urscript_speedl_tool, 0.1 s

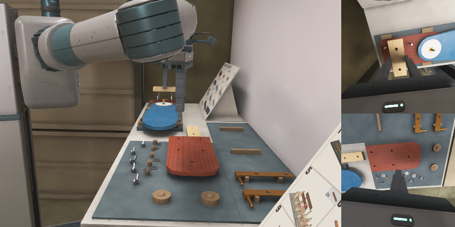R 31 184 817, 0 100 1, -25 0 -97, 0. L -28 240 1630, 0 100 0, -3 0 -100, 49. Base. Camera 360, 0 24 97, 100 -2 0

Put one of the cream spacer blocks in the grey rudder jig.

speedl(in_tool([0.000, 0.000, 0.000, 0.00, 0.00, 0.00]), a=5) # right
rq_move(255) # right
speedl(in_tool([0.004, -0.085, 0.004, 0.00, 0.00, 0.00]), a=5) # left
rq_move(177) # left
set_base([0.000, 0.000, 0.00])
